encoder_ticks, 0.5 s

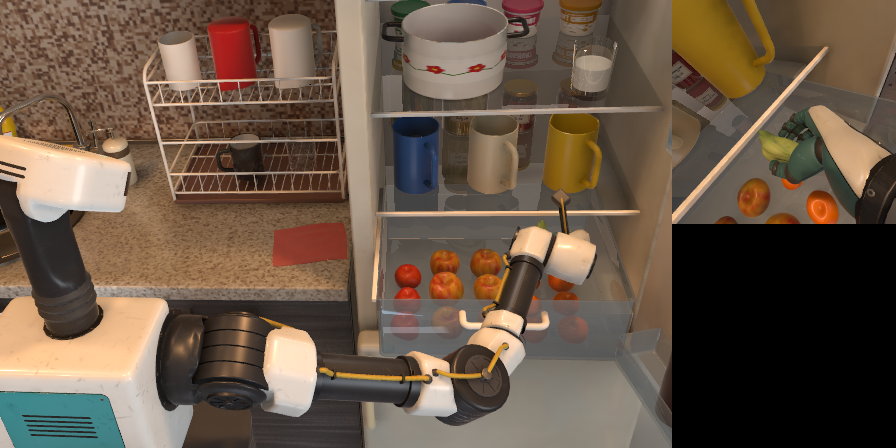R joints 25 62 67 68 -44 62, 557 -660 72, 68 47 -57, 46 -87 -18, 38, tips 15 19 124, 21 72 125, 4 72 125, -13 67 121, -28 69 109. Torso joints 302. Camera -551 -412 963, 79 11 -60, 9 -99 -7
2331,2749,2812,2821,1545,2755,38,15,19,124,21,72,125,4,72,125,-13,67,121,-28,69,109,302

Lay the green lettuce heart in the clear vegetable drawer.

2530,2626,2613,2799,1507,2413,23,14,33,122,21,64,124,5,66,123,-12,65,121,-28,69,109,302
